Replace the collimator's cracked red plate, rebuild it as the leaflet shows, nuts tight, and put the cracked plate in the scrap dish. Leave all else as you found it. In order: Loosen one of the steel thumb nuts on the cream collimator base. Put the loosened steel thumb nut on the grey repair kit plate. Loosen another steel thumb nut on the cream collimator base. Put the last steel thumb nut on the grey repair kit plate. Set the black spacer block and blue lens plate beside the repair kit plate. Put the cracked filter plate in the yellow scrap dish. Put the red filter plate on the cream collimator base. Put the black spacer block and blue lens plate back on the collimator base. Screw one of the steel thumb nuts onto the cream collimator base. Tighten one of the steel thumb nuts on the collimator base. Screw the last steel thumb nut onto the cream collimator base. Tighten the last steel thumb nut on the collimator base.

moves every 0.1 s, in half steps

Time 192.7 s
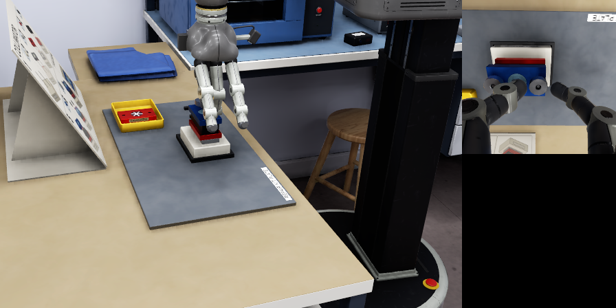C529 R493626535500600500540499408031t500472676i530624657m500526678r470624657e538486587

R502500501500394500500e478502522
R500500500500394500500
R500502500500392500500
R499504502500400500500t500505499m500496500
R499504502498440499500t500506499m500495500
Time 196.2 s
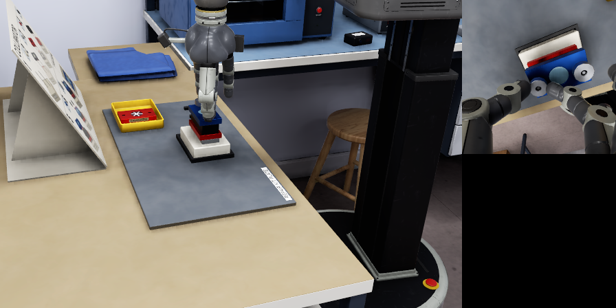C529 R493627536501600500519500598019t500477675i530595676m500520678r470595676e570500557

R502498501500606500500
R502498501500608500500
R500500500502608501500
R500500500502600501500e531546473
R500498500500562500500
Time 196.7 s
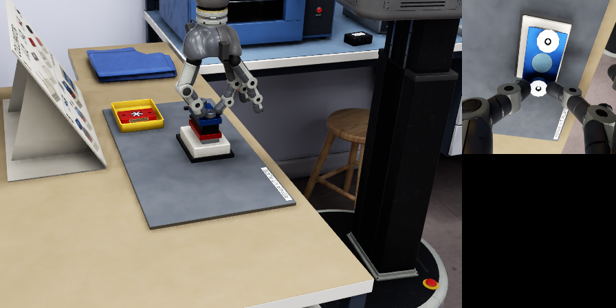C529 R493627536500600500592500540019t500477676i530595676m500519678r470595676e579511549

Rt500506498m500492497r500499500
Rt500502499m500497499
R500496500500492500500t500499500m500501500r500501500
R500496500500454500500t500498500m500502500r500501500
R499496502500412500500t500496500m500503500
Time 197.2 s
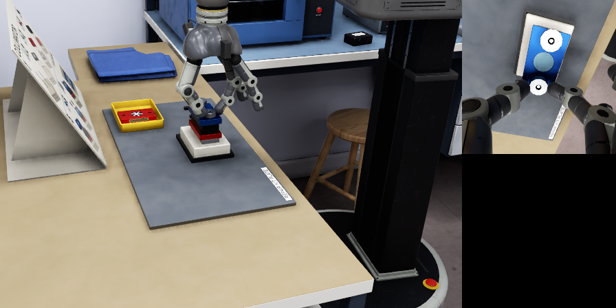C529 R493627536500600500581500558022t500476676i530595676m500522678r470596676e579510550

R498496504500394500500t500496500m500503500
R499498502500392500500m500503500
R500498500500392500500i500510495m500503500r500509495e471464528
R500498500500392500500i500517491r500517491
R500500500500392500500i500517491r500520488
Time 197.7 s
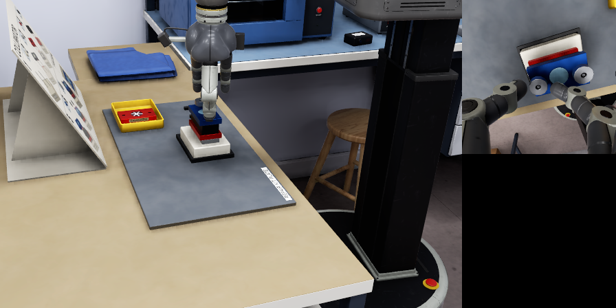C529 R493626536500600500490500599030t500472676i530606670m500526678r470607670e570499557

R500500500498394499500i500516489r500518488
R500498500498394499500i500514489r500513490
R499498502500392500500i500511491r500509493
R500500500500392500500r500505496e469480527
R500500500500394500500i500504497
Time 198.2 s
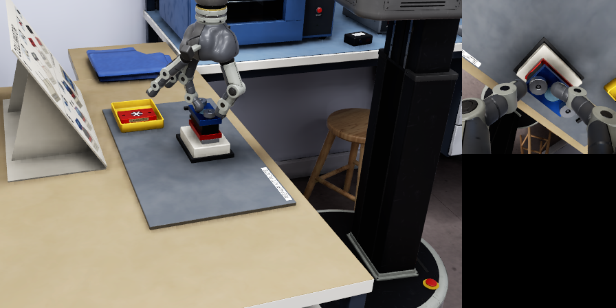C529 R493626536500600500409500541030t500472676i530623658m500526678r470624658e560492566

R500500500500394500500r500501499
R500498500498394499500
R500498500498392499500
R500500500500392500500
R502500501500394500500r500502498
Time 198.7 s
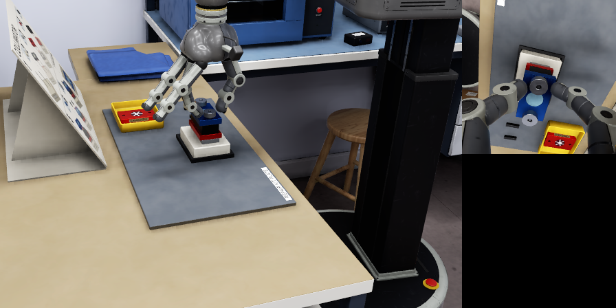C529 R493627535500600500419500442030t500472676i530625657m500526678r470623659e550487575

R500498500500394500500
R499498502500394500500e474496525
R500500500500394500500
R503502499500394500500
R500500500500394500500
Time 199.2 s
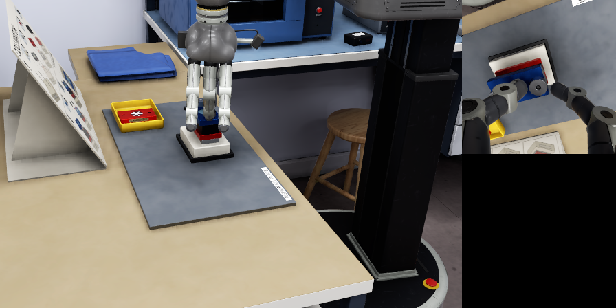C529 R493626535500600500509500400030t500472676i530625657m500526678r470623659e542486583

R499500502500392500500
R499500502500392500500
R502500501500394500500
R502500501500394500500
R502502501500394500500e475506523
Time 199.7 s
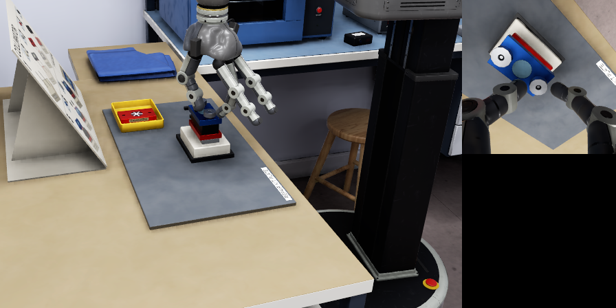C529 R493626536500600500591500458030t500472676i530625657m500526678r470623659e534487592

R500504500498400499500t500504500m500496500r500502498
R500504500498440499500m500495500
R497502501500482500500t500504500m500495500
R500500500t500504500m500495500
Rt500504500m500499500
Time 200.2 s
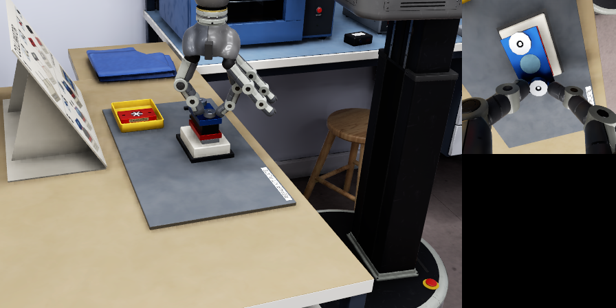C529 R493627536500600500600500494022t500476676i530625657m500521679r470622660e530488595

Rt500502499i500499501m500496498r500502498
R500500500500500500500t500505498i500494505m500491497r500499501
R500500500500506500500t500507497i500493506m500487495r500495504
R500500500500542500500i500493506m500488496r500492506
R500500500500582500500t500507498i500492506r500491507
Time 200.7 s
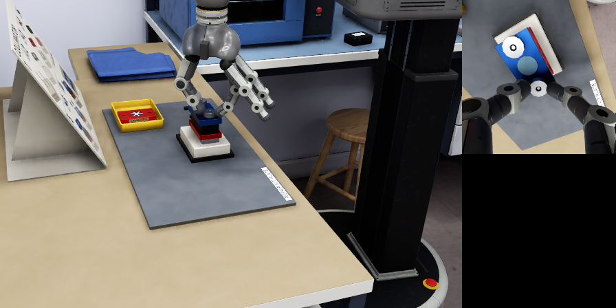C529 R493627536500600500596500472019t500477675i530618663m500520678r470616665e531488594

R501500498500598500500i500492506r500492506
R500500500500600500500i500492506r500492505e530494470
R500500500500598500500i500492505r500495503
R500500500501598498500i500492505r500496502
R500500500501600498500i500493504r500494503
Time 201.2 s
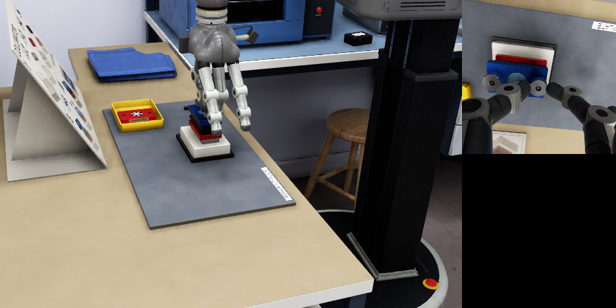C529 R493627535501600500532500405019t500477675i530606671m500520678r470606671e538486587

R500500500500600500500i500493504r500494504
R500500500500600500500i500494503r500493504
R499500502500598500500
R499500502500598500500i500496502r500499500e533504469
R499500502500600500500i500496502r500499500
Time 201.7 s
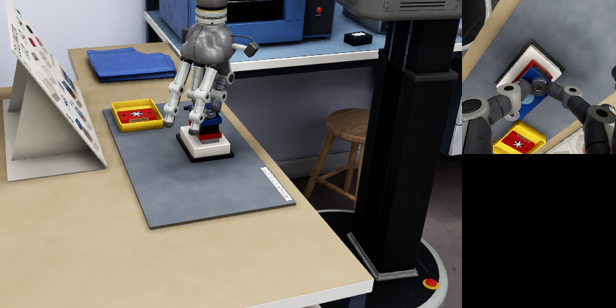C529 R493627535500600499440500420019t500477675i530599675m500520678r470599675e546487579

R500500500500598500500
R499500502500598500500i500497501r500497501
R499500502500600500500
R499500502500600500500r500496501
R499500502501598498500
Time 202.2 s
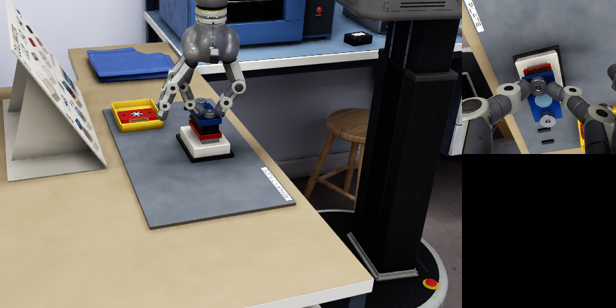C529 R493627536500600499400500504019t500477675i530595676m500519678r470595676e554489571

R499500502501590498500
R500500500500556500500
hold
R500500500500502500500
hold
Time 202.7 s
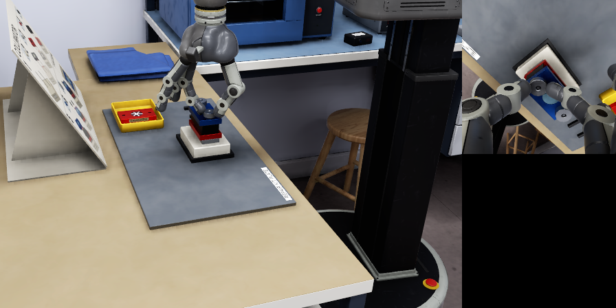C529 R493627536501600500407501538018t500477675i530595676m500519677r470594676e558491568

Rt500509497m500488496r500501500
Rt500513495i500501499m500481493r500502500
R502502501500504500500t500514495m500480492r500501500
R502502501500520500500i500501500
R500502500500536500500i500499500r500499500e518510482
R500502500502544501500i500499501m500480492
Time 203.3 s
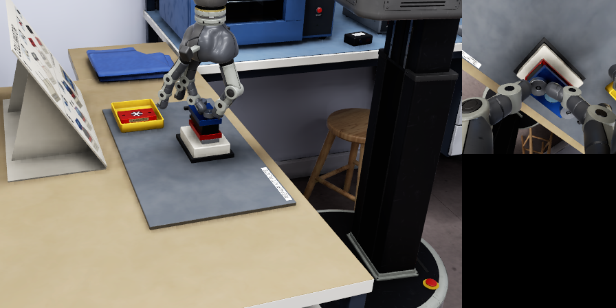C529 R493627536501600499416501554017t500478675i530595676m500519677r470595676e560492566

R502502501502544501500
R501502503500544500500
R499502502500546500500
R500502500500546500500
R502502501500546500500
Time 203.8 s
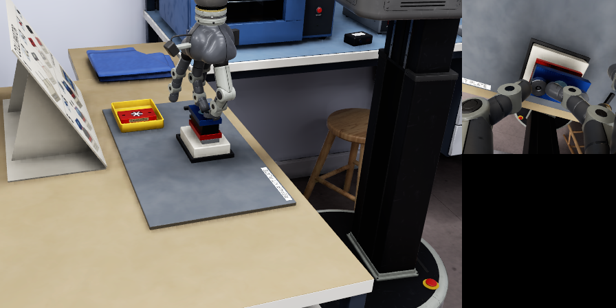C529 R493627536500600499447501585017t500478675i530595676m500519677r470595676e564495562

R502502501500546500500
R502504501502546501500
R502504501502546501500
R502504501500542500500t500510497i500501499m500486495r500501500
R500506500501526498500t500506498i500505498m500492497r500505498
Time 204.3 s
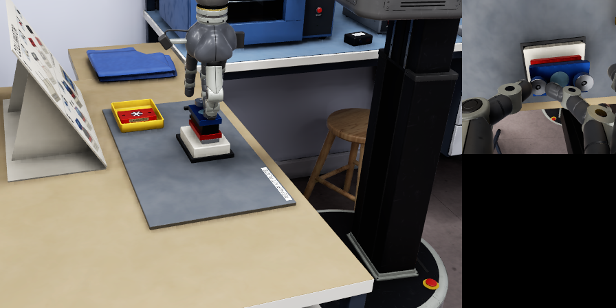C529 R493627536500600499484501599016t500479675i530595676m500518677r470596676e568497559

Rt500503499i500510495m500495499r500509495
R500506500500502500500i500512493r500512494
Ri500511493r500512494
Ri500509495r500509495
R500500500500500500500
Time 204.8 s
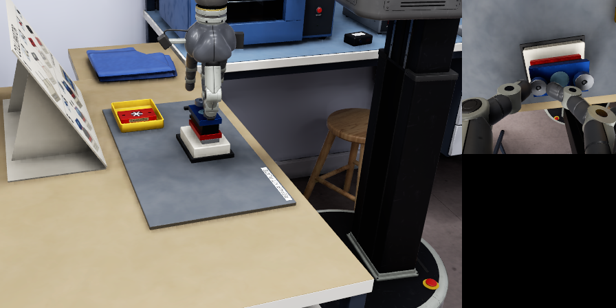C529 R493627536500600499485501599018t500478675i530611668m500519678r470611668e568498559

Ri500504498r500504497
Rr500502498
Ri500502498
R500500500i500502498r500501499
hold
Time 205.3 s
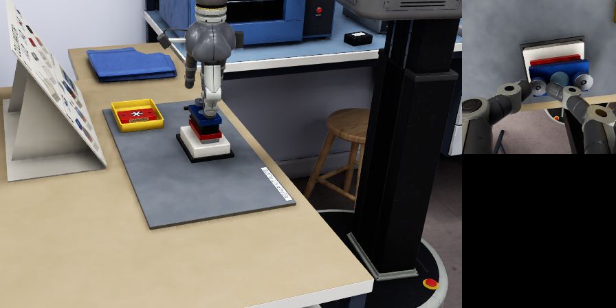C529 R493626536500600499485501599017t500478675i530614665m500519678r470613666e568498559

Rt500504499i500500499
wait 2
Rt500502500m500497499
Rt500499500i500501500m500501500
Rt500498500m500502500
Rt500497500m500503500
Rt500496500m500504500
Rt500493500i500503498m500507500r500503497
Ri500506495r500507495
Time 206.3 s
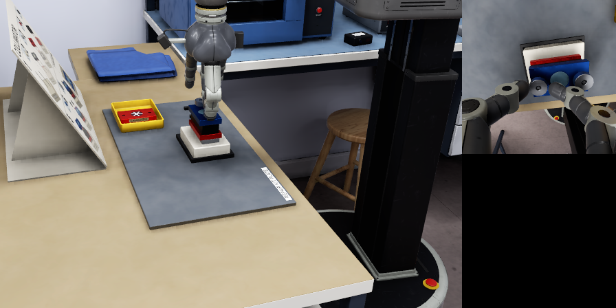C529 R493626536500600499485501599026t500474675i530615665m500524678r470614665e568498559

Rt500496501i500508494m500504500r500509494
Ri500507494m500501500r500507495
Rr500504497
Ri500502498
Rr500502498
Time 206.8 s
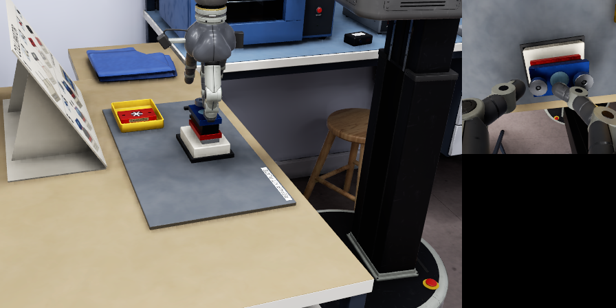C529 R493626536500600499485501599034t500470676i530623658m500528678r470623658e568498559

hold
hold
R502490501
R504480502500502500500
R504466502
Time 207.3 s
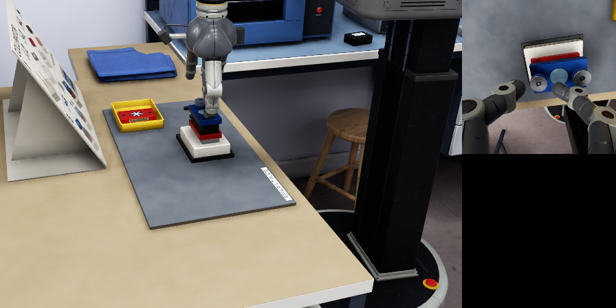C529 R493623536500600499486501599034t500470676i530624657m500528678r470625657e569496559

R503454504t500496500m500504500
R511436505t500488500m500512500
R522424509t500480500m500520500
R531424513t500474500m500525500
R536436513t500476500m500523500
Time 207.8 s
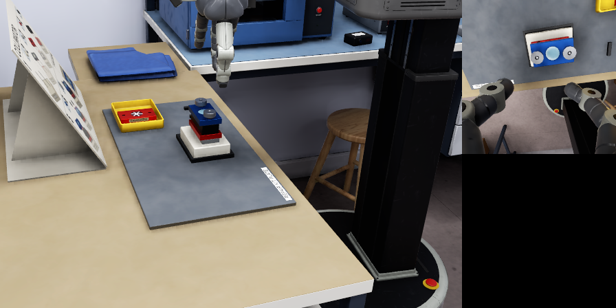C529 R499605538500600499486501599075t500450677i530624657m500549679r470625657e576485566

R529456510t500483499
R521472508
R511488505
R504496502
hold
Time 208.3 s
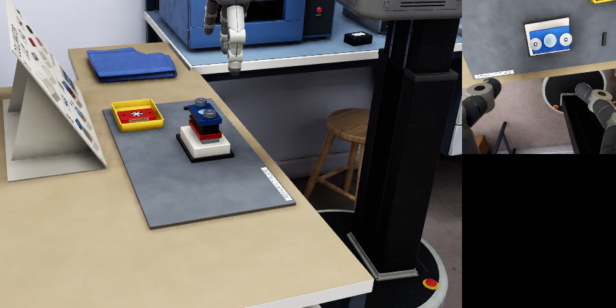C529 R502600539500600499486501599099t500437676i530624657m500560678r470625657e581479571

hold
hold
hold
hold
hold
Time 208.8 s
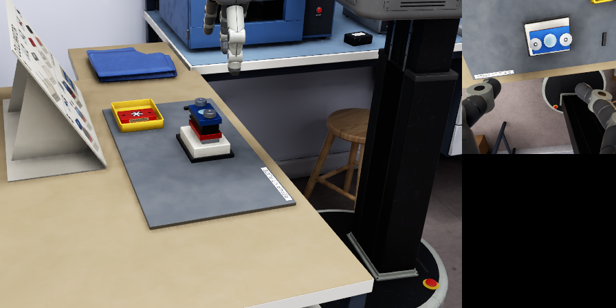C529 R502600539500600499486501599099t500437676i530624657m500560678r470625657e581479571

hold
hold
hold
hold
hold
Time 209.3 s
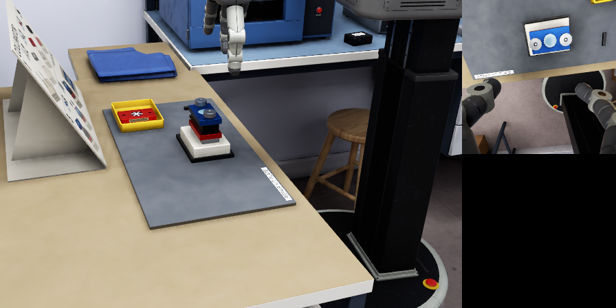C529 R502600539500600499486501599099t500437676i530624657m500560678r470625657e581479571

done
